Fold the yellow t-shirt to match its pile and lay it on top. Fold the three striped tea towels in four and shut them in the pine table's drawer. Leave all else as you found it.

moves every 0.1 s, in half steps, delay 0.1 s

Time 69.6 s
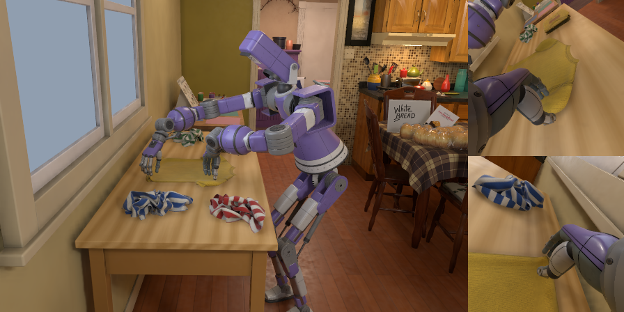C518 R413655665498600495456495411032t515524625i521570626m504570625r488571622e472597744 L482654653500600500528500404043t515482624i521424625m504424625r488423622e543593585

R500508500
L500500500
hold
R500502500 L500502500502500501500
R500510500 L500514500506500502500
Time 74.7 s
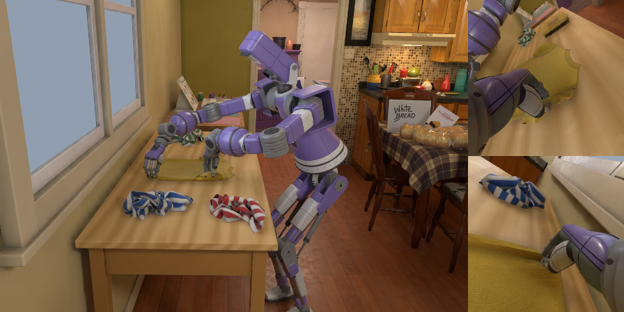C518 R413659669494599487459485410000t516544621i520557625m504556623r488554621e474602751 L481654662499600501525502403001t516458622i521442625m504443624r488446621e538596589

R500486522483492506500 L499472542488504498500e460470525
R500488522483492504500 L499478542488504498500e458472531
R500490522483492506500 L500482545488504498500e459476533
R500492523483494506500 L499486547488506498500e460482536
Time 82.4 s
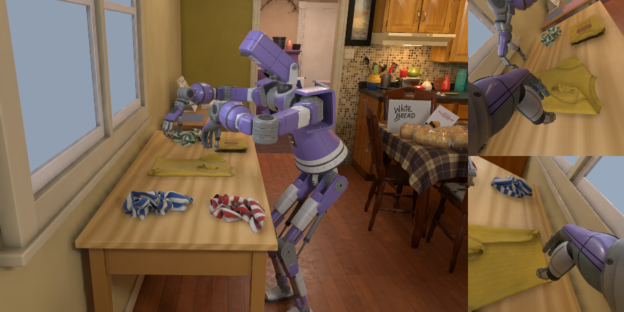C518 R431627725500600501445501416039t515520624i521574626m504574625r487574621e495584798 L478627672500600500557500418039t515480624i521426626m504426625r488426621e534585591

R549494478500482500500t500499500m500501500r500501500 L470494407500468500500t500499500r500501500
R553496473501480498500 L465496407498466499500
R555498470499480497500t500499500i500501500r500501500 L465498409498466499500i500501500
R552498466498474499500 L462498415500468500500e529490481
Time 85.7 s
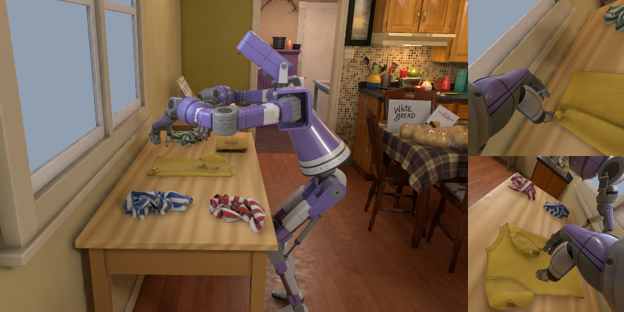C518 R471628733501600500470500405045t515517624i521577626m504577626r487578621e522591812 L420626694496600503579505439034t515478624i521429625m504429625r488428621e489584620

B500501432
B500500442
B500500451
B500500462
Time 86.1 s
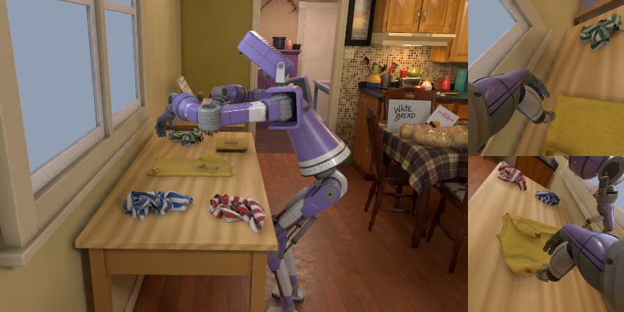C518 R478628751501600500454500411045t515517624i521577626m504577626r487578621e542591821 L421626722497600503567505426034t515478624i521429625m504429625r488428621e476584637

B500500474
B500500487
hold
hold
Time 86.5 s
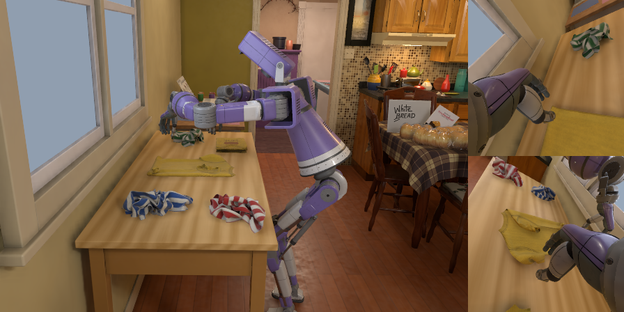C518 R481628757501600500449500414045t515517624i521577626m504577626r487578621e548591823 L422626730497600504563505423034t515478624i521429625m504429625r488428621e473584643

hold
hold
R499502481502498499500
R497506458504494499500 L500502500500502500500
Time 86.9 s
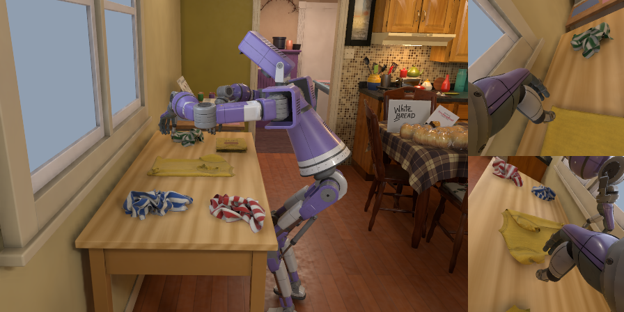C518 R480628755501600500450501413045t515517624i521577626m504577626r487578621e547591822 L422626730497600504563505423034t515478624i521429625m504429625r488428621e473584642

R496512431507490497500 L497504499
R496518416511488496500 L496508500500502500500
R496524408511488496500 L496510500500504500500
R495528406511488496500 L496514500
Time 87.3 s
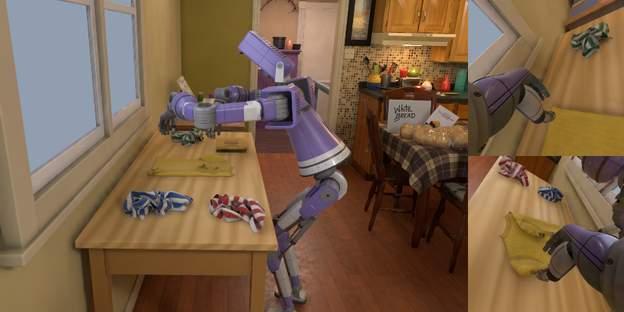C518 R480632740503600507457508410045t515517624i521577626m504577626r487578621e534593814 L422627730497600504562505421034t515478624i521429625m504429625r488428621e473585643

R495532406511486496500e431504436 L493516498500504500500
R494534410511486496500e436502430 L491518499
R494536410511486496500e438504425 L489520500500504500500
R495540412511488496500e445510420 L489520500t500499500i500501500
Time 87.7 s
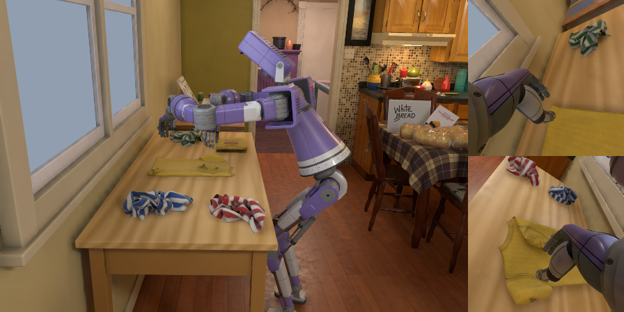C518 R479638723505599515465516408045t515517624i521577626m504577626r487578621e523593803 L420630729497600504560505420034t515478624i521429625m504429625r488428621e473586643

R495542412511488496500e449510414 L488522502502506499500m500501500
R493542413513488495500 L487522505503510501500r500501500
R494552421514490497500 L487530505500514500500
R495560436514492497500 L487532505500514500500t500499500i500501500
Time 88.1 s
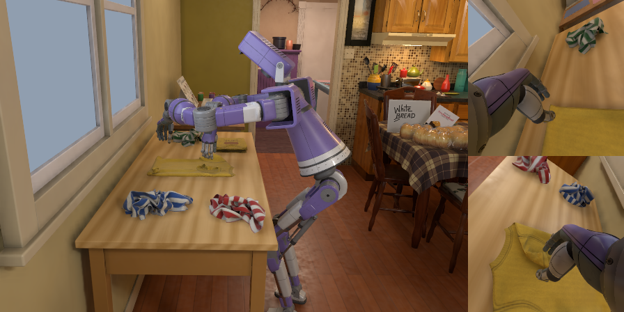C518 R477648704507596526475527407045t515517624i521577626m504577626r487578621e511596780 L417636730497600505554505416033t515477624i521430625m504429625r488429621e473589646

R498558465510496498500 L491530505500512500500
R498548488 L497524503501510502500
R498528501
R501510502
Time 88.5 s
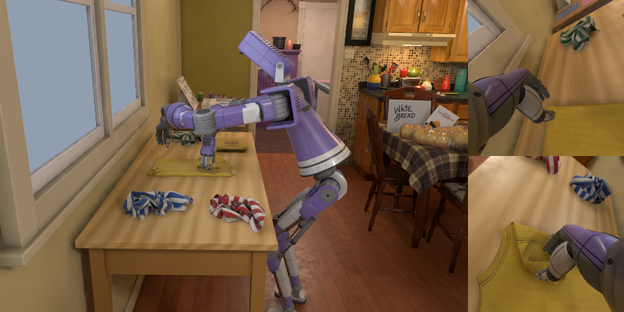C518 R477657700508595531476532408045t515517624i521577626m504577626r487578621e509599773 L416641731497600505548506413032t515477624i521431625m504429625r488429621e473592648

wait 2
L500500500
hold
R500500504 L500502500
R499500513 L500504500
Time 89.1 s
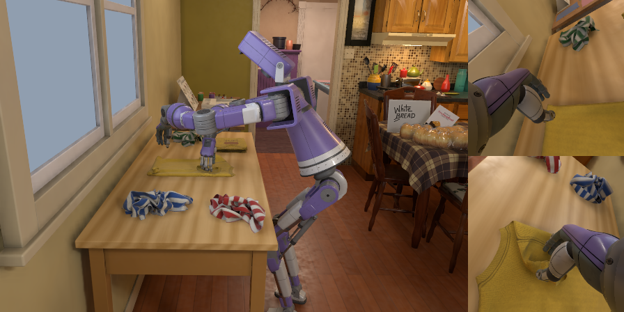C518 R477658700508595530476531408045t515517624i521577626m504577626r487578621e510600774 L416640731497600505548506413032t515477624i521431625m504429625r488429621e473592648

R500500523 L498508501499502498500
R501500538500498500500 L499514503
R500502547 L499518503498504501500
R501502553e517494545 L499520503498504501500
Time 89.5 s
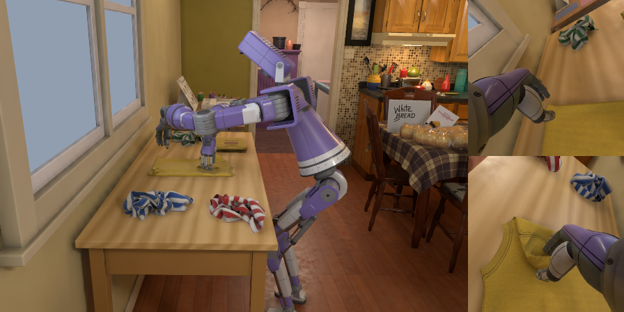C518 R477658706507595530477531408045t515517624i521577626m504577626r487578621e512600780 L416643731498600505548505412032t515477624i521431625m504429625r488429621e473593649

R502502552e517494545 L499520503500504500500
R502500551e518496542 L498520501500504500500
R502502551e520498542 L498520501500504500500
R502500551500500500500e521496539 L497516503500504500500
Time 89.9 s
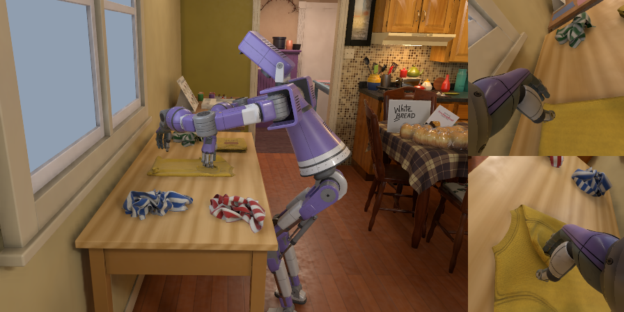C518 R477658716507595530477531408045t515517624i521577626m504577626r487578621e515599789 L416647731498600504545505411032t515477624i521431625m504430625r488429621e473595650

R502500552498500501500e524498542 L499520503500504500500
R504496552494500500500e528500545 L499520503500504500500
R505488549490500502500 L500522500500504500500
R507476542486500503500 L498518501500504500500
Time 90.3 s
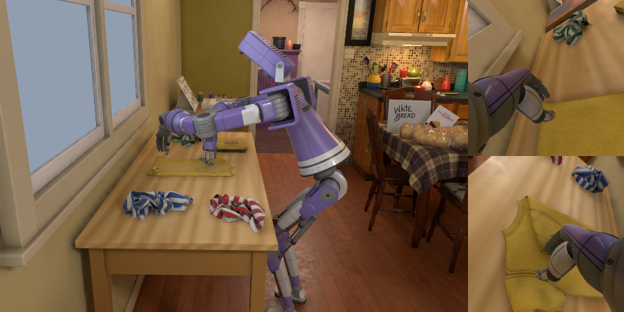C518 R478658727507596527477528407045t515517624i521577626m504577626r487578621e521599798 L416651732498600504542505409032t515477624i521431625m504430625r488429621e473597652

R508466538482500504500t500499500 L498514501500504500500
R508468540481500505500 L500514500500504500500
R510476543476500505500t500498500i500502500m500502500r500502500 L501516502
R509490548472500504500 L501518502
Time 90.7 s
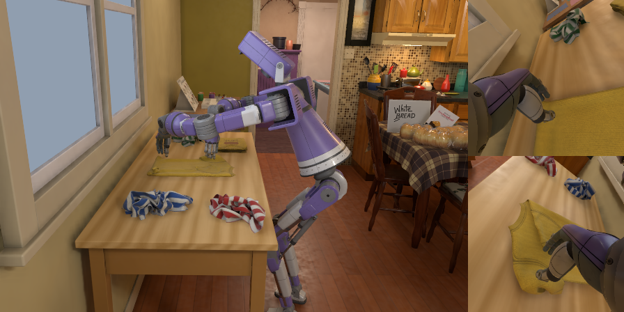C518 R480652735503599515476515404046t515516624i521577626m504577626r487578621e530599809 L415654732498600504539505408032t515477624i521431625m504430625r488429621e474599653

R507500548472500506500t500498500 L501516502
R505506541477500506500 L500512500
R502508529482500504500 L498508501
R501506515
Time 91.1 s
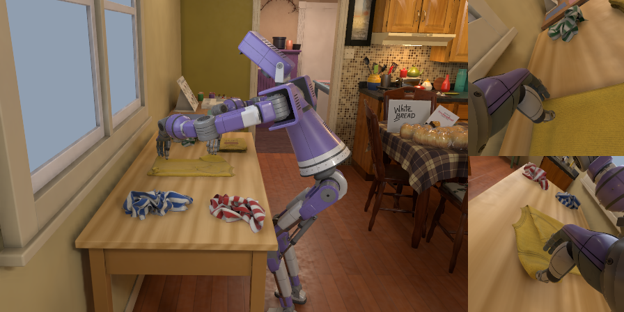C518 R481651743499600497476496403049t515514624i521579626m504579626r487579621e541603816 L415657732498600504539505408032t515477624i521431625m504430625r488429621e474600654

hold
hold
hold
R499510503500500500500 L501506502
R498522507498500501500 L501512502
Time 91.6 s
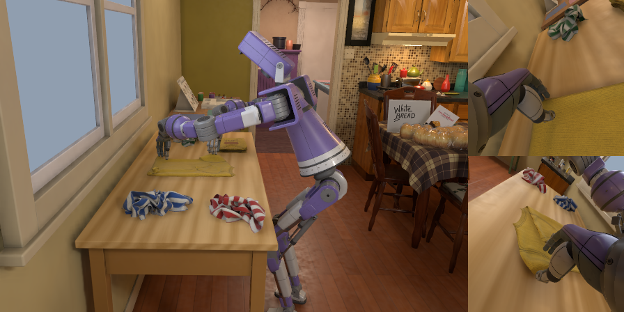C518 R481652744499600495476494403050t515514624i521579626m504579626r487579621e542604816 L415657732498600504539505408032t515477624i521431625m504430625r488429621e474601654

R500530511 L501518504
R500532513498502501500 L500518504
R500532511498502501500 L500520506
R500534511498500501500 L500520504
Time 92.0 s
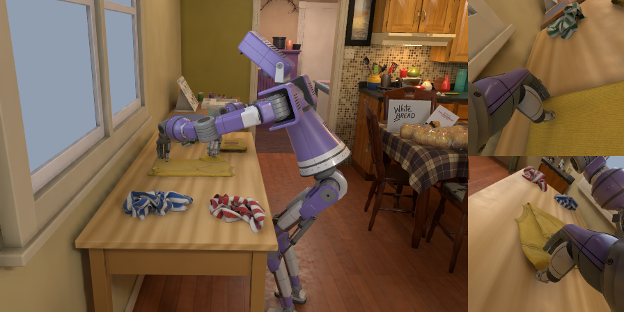C518 R481657745498600493476493403050t515514624i521579626m504579626r487579621e544606816 L415660733498600504539505408032t515477624i521431625m504430625r488429621e474602655

R498526507498500501500 L499516503
R499516503t500502500i500499500m500498500r500499500 L500512500t500499500i500501500m500501500
R497508499t501503500i500498500r500494500 Lt500495499i500503499r500506500
R497508497t501509499i500495499m500497499 L501510497t500489498i500506499m500503499
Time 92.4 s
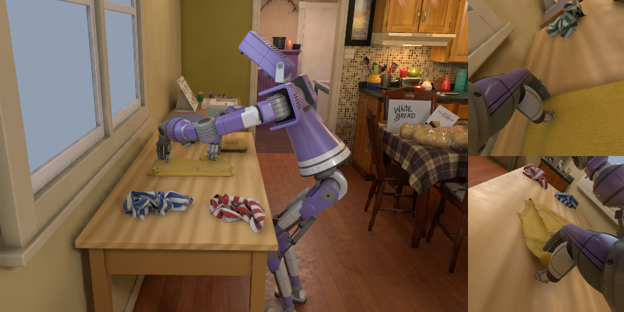C518 R481662747498600492476492403049t515514624i521578626m504578626r487579621e545609815 L415662733498600504539505408032t515477624i521431625m504430625r488429621e474603657

R499506496t501515498i500493499m500496499r500495500 Lt501483496i500509498m500505499r500506500
R500506494t501518498i499492499m500496499r500497500 L501508497t502484496
R499504492t501514498i499494499m500496499r500497500 L501506497t501488497i500506499m500504499r500503500
Rt501511498i500493499m500495499r500496500 Li500504499m500504499r500503500
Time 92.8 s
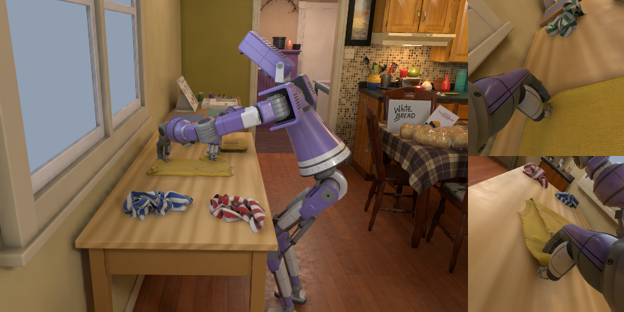C518 R480662746498600493476492403033t516526623i521572625m504574625r487573621e545609815 L416663733498600504539505408011t516463621i521439624m504434624r488436621e474603656

R498500494t500509498i500493499m500494500r500495500 L500504496t500496499i500504499r500503500
R498502494i500494499m500495500r500495500 L502506495t500496499i500504499m500503500r500503500
R498504494t500505499i500495499m500495500r500495500 Lm500503500r500503500
R498504494t500504500i500496500m500496500r500496500 L502506495
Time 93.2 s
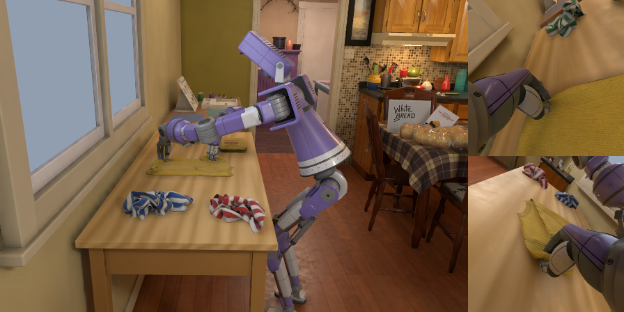C518 R480663745498600492476492403013t516537621i521564624m504568624r487568621e544609814 L416663733498600505539505408003t516458620i521442623m504438623r488439621e475604655

R499504496t500504500i500496500m500496500r500496500 L500508496t500496499i499505499m500502500r500502500
R499506496t500504500i500496500m500497500r500497500 L500508496t501495499m500502500r500502500
R499506496t500505499i500496499m500496500r500496500 L502508495
R499506496i500496499m500496500r500496500 L502510493i500506499m500502500r500502500
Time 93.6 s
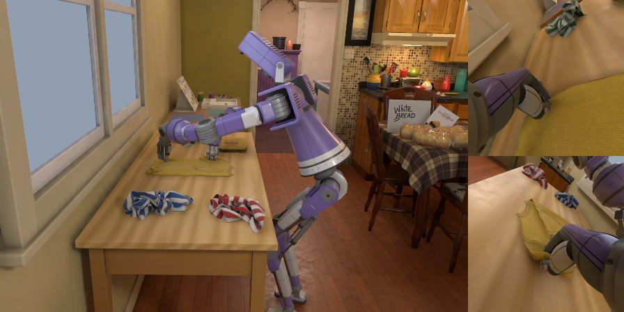C518 R480663744497600492476491403005t516541621i521559624m504563623r487562621e543610814 L416663733498600505539505408001t516458621i521442624m504440623r488442621e475604655

R499506496t500505498i500496499 L502510493t501494498m500503500
R499506496t500505498i500495499m500497500r500498500 L502510493i500507498r500502500
Rr500498500 Lt501493498i500507498
R499506498t500506498 Li500508498m500503500r500502500
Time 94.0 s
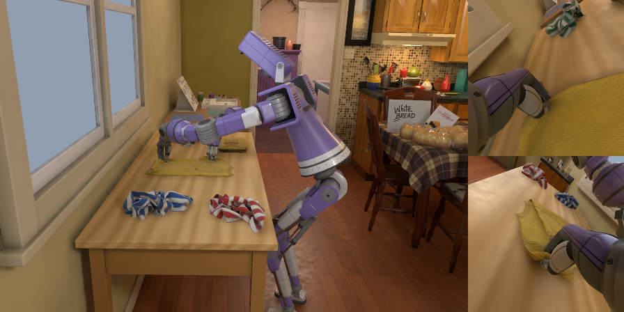C518 R480663743497600492476491403002t516542621i521558623m504560623r487559621e543610813 L416663732498600505539506408001t516458621i521442624m504442624r488443621e475604654

Ri500495499m500498500
Rt500507498r500499500 Lt500492497m500503499
Rr500499500 Lt500491497i499509497m500503499r500502500
Rt500508497i500495498m500498500
Rr500498500
Ri499494498 L500510496t501490497m501503499
R500502500 L500506496500502500500
R500492496504498499500 L500502494
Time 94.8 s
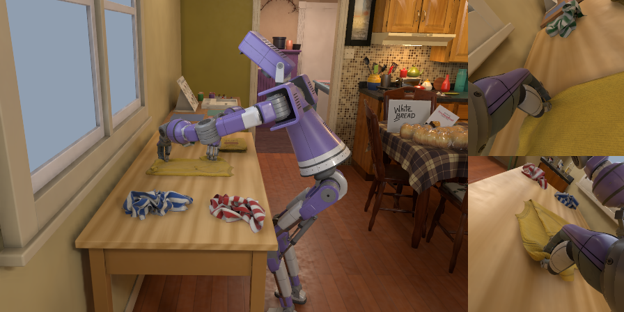C518 R479663743497600492476491403001t516541621i521558624m504558623r487556622e543610813 L416663732498600505539506408000t516457622i521443625m504443624r488447621e475604654

R498478490506498498500m500498500 L501494491504502500500i499510496m500504498r500501500
R498464484507496497500t501508497 L500484489508504504500
R501460478507496497500 L501478487510504505500t501490496m500504499
R502460476509496497500t501509497 L501476485510504505500m500504499
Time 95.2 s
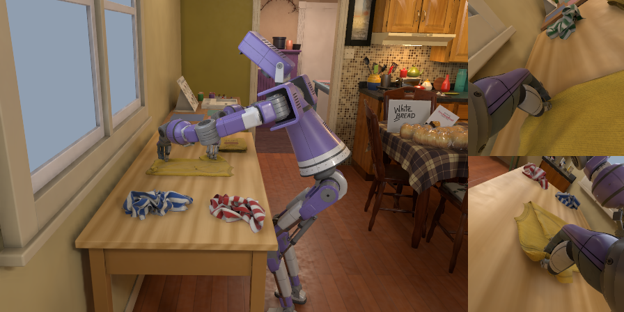C518 R479658740499600496478496403001t516541622i520557624m504558624r487555621e539607812 L416661730496599509537510408000t516457622i520442625m504443624r488447621e476604650

R500464470509496497500 L500480483514504503500
R499466464510496498500 L499480481517504504500i500511497r500501500
R501472461512496498500i500493498m500497499 L501484478517506504500
R501474461512496498500r500499500 L499484475515504507500
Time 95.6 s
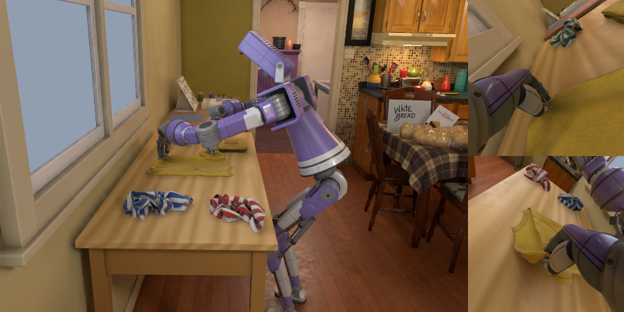C518 R480651735501600502480502402001t516542622i520558624m504558624r487555621e534604810 L416657728494598518534519408000t516457622i521442625m504444625r488448621e477605644

R499478458512496498500e459476470 L501488474517504504500t501489496i499511496m500504499r500501500
R499484458510496498500t501510497e460476466 L501490474517504504500
R500490453512494498500 L500494472517506506500t501488495m500504498
R502496452514494497500m500497499 L500498470517506506500m500504498r500501500
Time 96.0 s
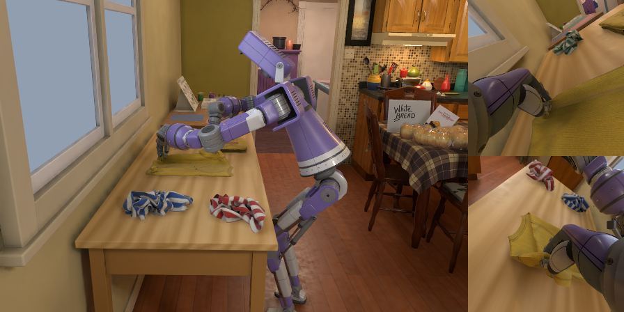C518 R480646726502599511483511402001t516541622i521557624m504557624r487554621e524598802 L416653722490595531530532410000t516458623i521443626m504444625r488449621e481608636

R502504452516494498500i500492497r500499500 L499506468518504504500i500511496
R500510453516496498500 L499508468518504504500
R500516455516496498500m500496499 L500508470519506506500
R500520455516494498500t500511496 L499510468519506506500
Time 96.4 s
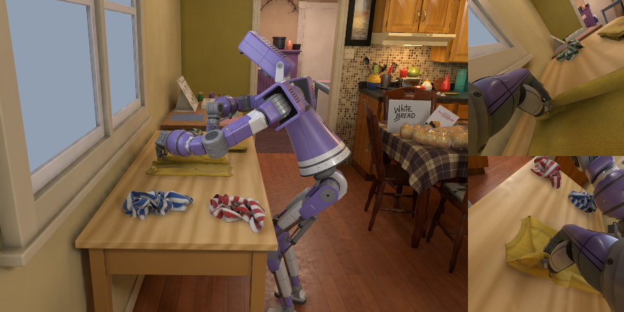C518 R480647718503598521487521403001t516541623i521558625m504557624r487554621e518597794 L416654717488590542526543414000t517457623i521443626m504445625r488450621e485613634

R502522459516494498500 L500512470517504504500
R501524457516494498500i499491498 L500514470514504503500
R502528461516496498500r500499500 L500516470512504504500
R499532464515496499500 L500518470511504502500
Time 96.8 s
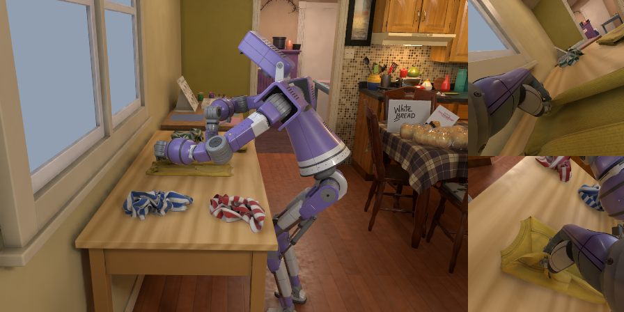C518 R480652708504594534492534406001t516541623i521557625m504557625r487553621e510596779 L416656710487583554521555419000t517457623i522443626m504445625r488450621e489619632

R500530472513496500500t501513495m500496498 L501518474509504501500
R501524480509496501500i500491497r500499500 L499514481507504502500
R500514489504498500500 L500508489
R500506496
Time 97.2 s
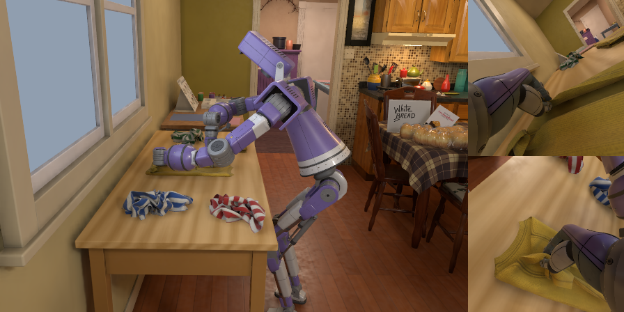C518 R480657703503591542494542409001t516541623i521557625m504556624r487552621e508598771 L416659706487580559518561422000t517457622i522443626m504445625r488450621e490621634

hold
hold
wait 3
R501500502498500501500t500512496m501496499 L499500503t500489496
R500498506494500500500t500511496i499492497m501497499 L500498504t499496499i499506498m501501500r500496500
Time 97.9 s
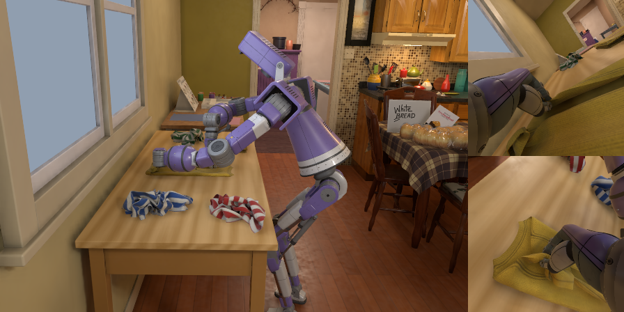C518 R480658703503591542494542409001t516541623i521557625m504556624r487552621e508598772 L416659706487580559518560422000t517457622i522443626m504445625r488450621e490621634

R500496511488502502500t500507498i500495498m500499500r500502500 L498498507497500499500t498506501i499499499m500496500r500491500
R500494511484502502500t499499500i500499499m500501500r500505500 L498498507496500500500t498508502i500498500m500496501e493488494
R500492511479500501500t499489501i500507500m500508501r500512500e515506541 L500498504491498499500t498512501i500494499m500493500r500491500e495486491
R499490509475500503500t499493501i500503500m500503500r500506500 L499498498490498497500t499506501i500496500m500497500r500496500
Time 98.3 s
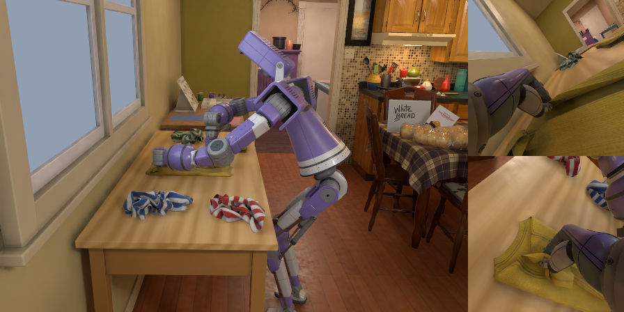C518 R480657705503594533493533406003t516540623i521557625m504557625r487555621e511600778 L416659707487581557518559421006t515463624i521442625m504442625r488442621e489620633

R496488508474502503500t499489501i500508501m500507501r500509500 L500496496490498497500t500505500i500495500m500496500r500495500
R498492507473502502500t500497500i500502500m500502500r500503500 L500500494489498498500
R496490508473502502500t500493500i500507500m500507500r500508500 L500498494489498498500t500503500i500497500m500496500r500496500
R496492508471502502500t500499500i500501500m500501500r500501500 L499498492489500498500
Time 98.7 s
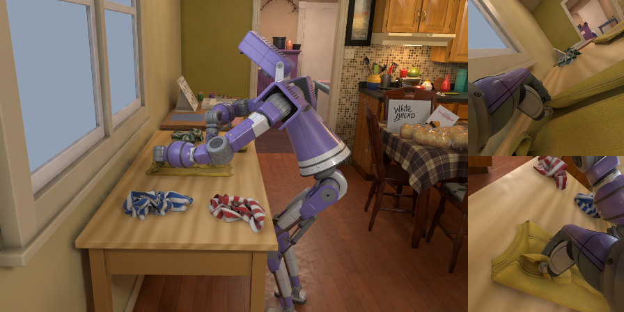C518 R480655706501599515492515402019t515530624i521564625m504564625r487564621e516603787 L416659706488585550520552417018t515469624i521437625m504437625r488436621e489617631

R494496507471502502500t500494500i500506500m500506500r500506500 L500498487486498497500t500503500i500498500r500498500
R491502505469502503500t500498500i500502500m500502500r500501500 L499496485482496496500i500498500m500498500r500498500
R488504507467502502500t500493500i500507500m500507500r500507500 L498496477476496494500
R484508508467504504500t500498500i500502500m500502500r500501500 L495492470473494491500t500501500i500498500
